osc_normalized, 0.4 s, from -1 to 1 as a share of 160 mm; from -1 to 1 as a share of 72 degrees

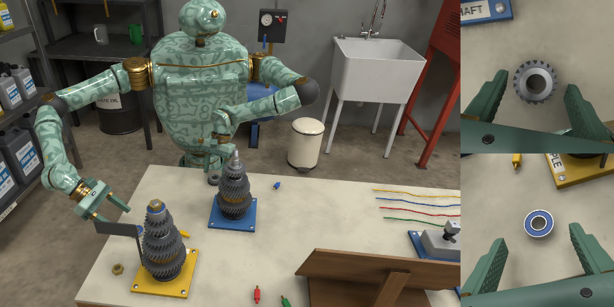R 567 -310 836, 28 71 -65, 93 -37 0, 69. L 379 9 824, 26 -20 -94, -63 -78 -1, 64. Base. Camera 1275 -117 1534, -81 16 -57, 19 98 1

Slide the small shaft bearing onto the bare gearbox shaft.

[0.000, 0.000, 0.000, 0.000, 0.000, 0.000, -0.26, 0.014, -0.014, -0.086, 0.000, 0.000, 0.000, -0.16, 0.000, 0.000, 0.000]
